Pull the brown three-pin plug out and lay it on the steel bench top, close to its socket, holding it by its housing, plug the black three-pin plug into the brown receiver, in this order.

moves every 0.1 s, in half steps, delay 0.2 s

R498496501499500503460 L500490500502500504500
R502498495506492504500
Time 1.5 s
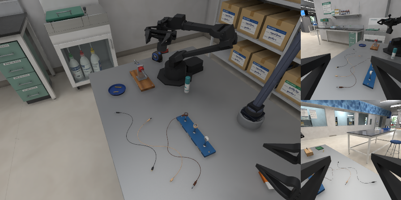C543 R497582436462508408408496538066 L558595306422509562562505578066

R506504484516478508500
R511514469531460511500 L500490500
R516524456541446515500
R523536445552432522500
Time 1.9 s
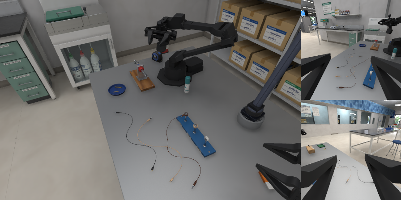C543 R497583434464510407407493535045 L558595306422509562562506578066

R527550435559424527500
R531560429565416536500
R537568422567410546500
R539574417569404556500
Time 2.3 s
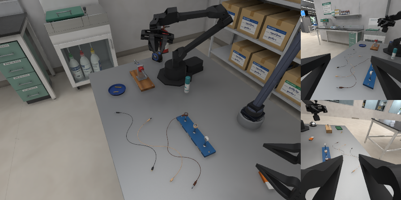C543 R502590426497536407403478495026 L558595306422509562562506578066

R540578410568402565500
R544580402567400572500
R548580396562400580500
R552580392557402585500
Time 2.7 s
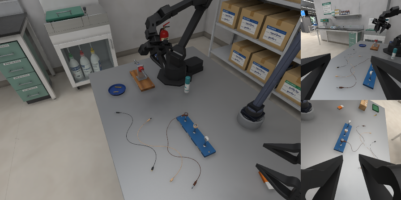C543 R508603414523570433427467440026 L558595306422509562562506578066

R552580392550404590500
R553580393543410588500
R553580398536418587500
R550576406529428579500
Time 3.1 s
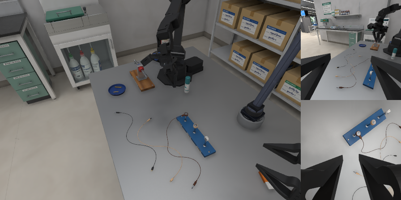C543 R515617399511595470482473405026 L558595306422509562562506578066

R543572415520440570500
R531566439515456552500
R515562468511474532500
R504548483
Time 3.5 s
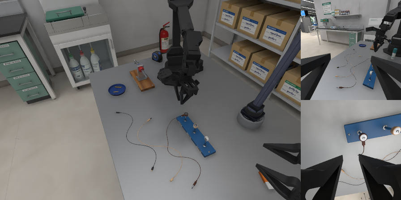C543 R522628387483597484523489403026 L558595306422509562562505578066

hold
hold
hold
R497500497498500501500
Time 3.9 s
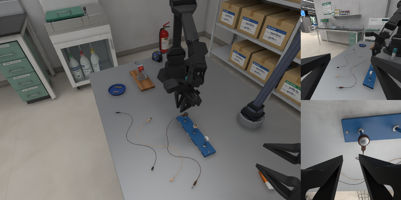C543 R525637383472595487536498407026 L558595306422509562562505578066

R506496482494498502500
R515494468491496504500
R522498458488494503500
R524504458488494503500
R516514472493496503500
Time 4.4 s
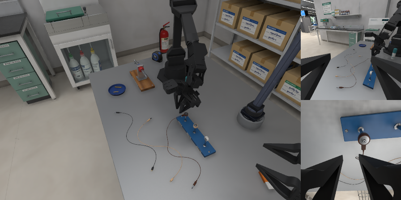C543 R524638382471595486536498407026 L558595306422509562562505578066

R510522487496496502500
R506516493498498501500
hold
R502504499
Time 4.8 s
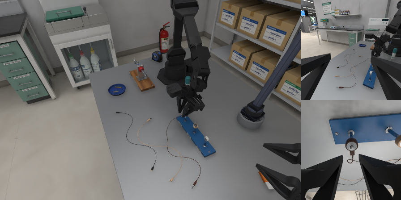C543 R527640378469594483538495407026 L558595306422509562562505578066

hold
R502498499
R504488498497498499500
R507478497495496498500
R507476497
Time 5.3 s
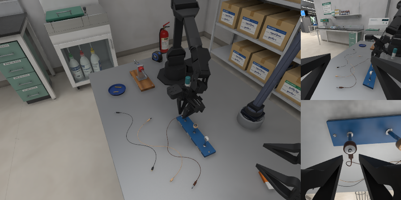C543 R527641378470594483538495408026 L558595306422509562562505578066

R506474498493498499500
hold
R503474497
hold
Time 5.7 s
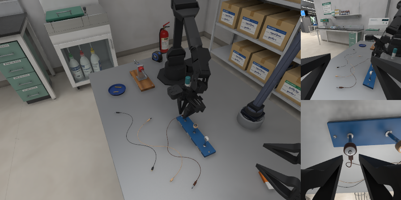C543 R528641378470594483539495408026 L558595306422509562562505578066

R503472497493500499500
R501470497492500497500
hold
R501472497
hold
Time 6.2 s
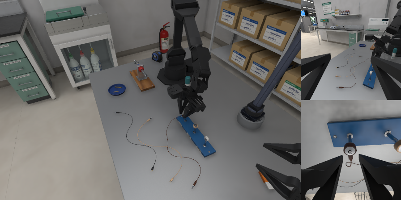C543 R528641378471594482539495408026 L558595306422509562562505578066

hold
R498476496493500499474
R500478494
hold
hold
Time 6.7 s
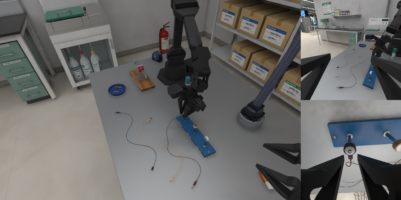C543 R528640378471594482539494408017 L558595306422509562562505578066

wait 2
R495480487494502500500
R490484480
R485484480
R482484477
R482484477
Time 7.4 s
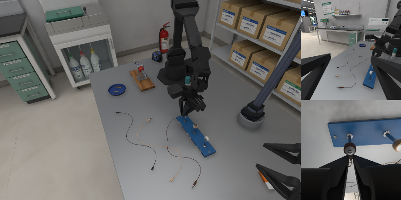C543 R528640378471594482539494408006 L558595306422509562562505578066

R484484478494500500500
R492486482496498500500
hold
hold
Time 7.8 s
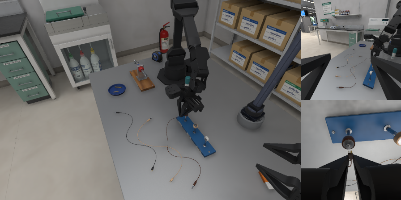C543 R526640377471594482538494408006 L558595306422509562562505578066

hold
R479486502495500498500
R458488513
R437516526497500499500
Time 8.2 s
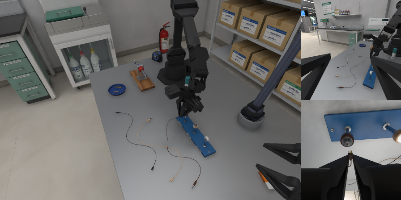C543 R525640377471594482539494408006 L558595306422509562562505578066

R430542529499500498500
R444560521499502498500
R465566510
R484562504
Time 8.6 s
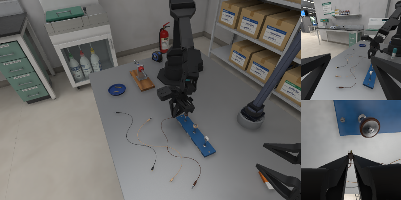C543 R518644380471594483539495408007 L558595306422509562562505578066

R494548500
R497528499
hold
R498510501
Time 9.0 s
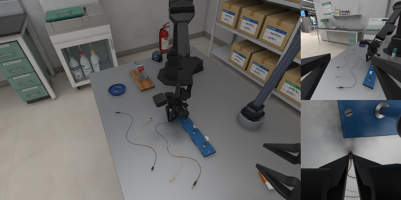C543 R514653381472594483538495408006 L558595306422509562562505578066

hold
R498508501500500500514
R497500499498500501500
R497492497498502501500
R494490500
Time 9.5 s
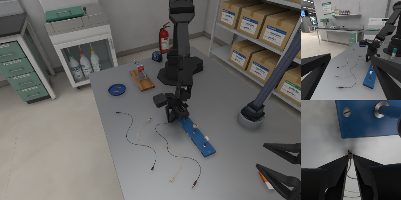C543 R515653380472594481538493408012 L558595306422509562562505578066

R492490501500502500500
hold
hold
R492456490494498500537
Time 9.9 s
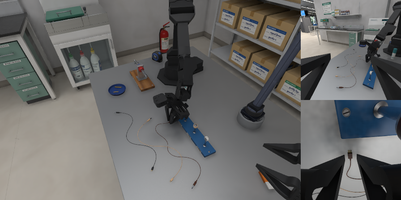C543 R515653381472594482538494408019 L558595306422509562562505578066

R489424483494490500500
R484398468502458506500
R483390449511422511500
R481414434523390514500
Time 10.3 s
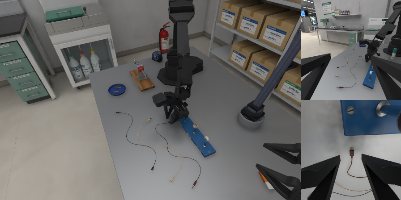C543 R514650381472595483542496409039 L558595306422509562562505578066

R478444427530374514500
R477468423532368515500
R477490423535366516500
R476492426530364516500
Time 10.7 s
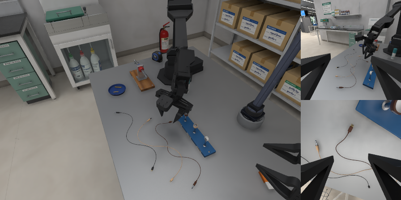C543 R511640372477595481585511449056 L558595306422509562562505578066

R474492428528364514500
R473490429525364513500
R472490432523364514500
R474492433521362513500
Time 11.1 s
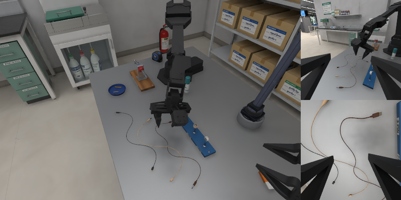C543 R508640362482597483594522526056 L558595306422509562562505578066

R474492433519362514500
R474492433516362513500
R471488430514362514500
R470488428514362512500
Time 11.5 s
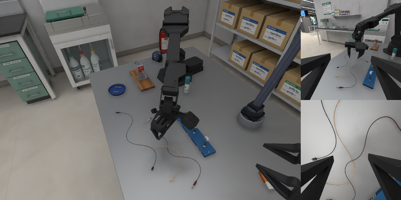C543 R505641354487598485555520581056 L558595306422509562562505578066

R468490424512362512500
R470494424509368511500
R468498424506376510500
R472502427504392509500
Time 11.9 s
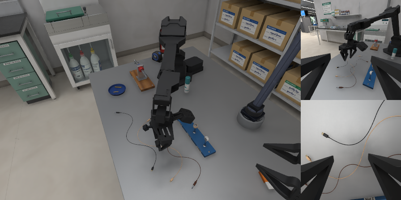C543 R501641342492599486470511595056 L558595306422509562562505578066

R474506433503410507500
R478510442500434504500
R480510452499458503500
R484504466496478502500
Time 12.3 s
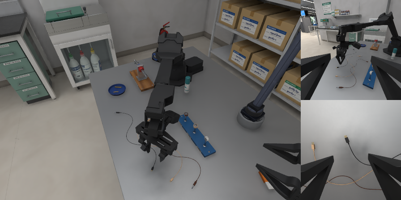C543 R497644332496599487421505562056 L558595306422509562562505578066

hold
hold
hold
R494498490499490503464
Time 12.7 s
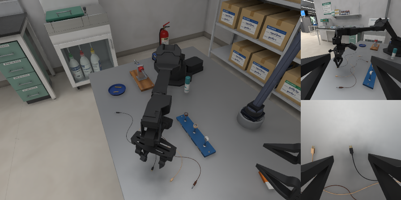C543 R495647328497599487414504550056 L558595306422509562562505578066

R490512487500484504500
R489522489500482506500
R491522493500484504500
R494520496499490503500
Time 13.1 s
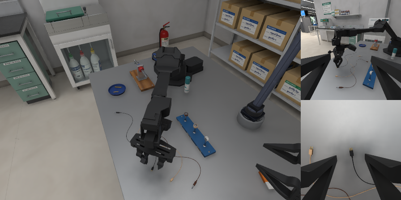C543 R495649327497599488412504547046 L558595306422509562562505578066

R496520500501494502500
R496516502
hold
hold
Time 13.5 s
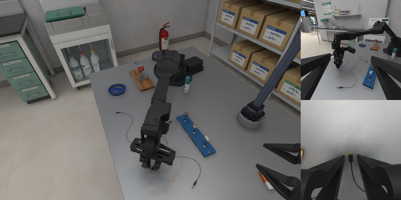C543 R494654327497599489409502541020 L558595306422509562562505578066

R499468498494500502500
R500436496488500503500
R500428496
R500434494
R500464494492500501500
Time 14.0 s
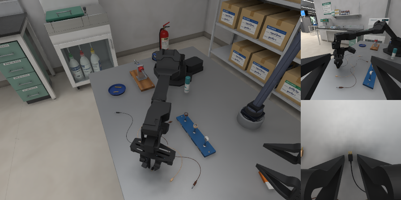C543 R494654327497599489409502541020 L558595306422509562562505578066

R501498497498500501500
R501504497
R501502497498500501500
hold
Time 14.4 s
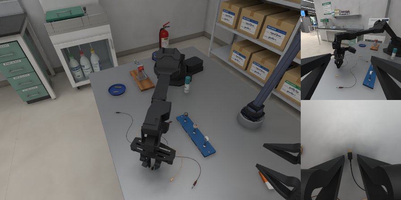C543 R494654328497599489409502541020 L558595306422509562562505578066

hold
R498484494496500502480
R494472492494500500500
R494468492
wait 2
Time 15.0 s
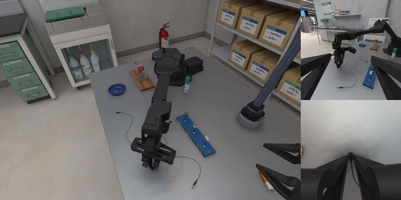C543 R495654328497599489409502541007 L558595306422509562562505578066

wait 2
R498434496492502501500
R503396503489510500500
R512368512488544496500
R518348523487582490500
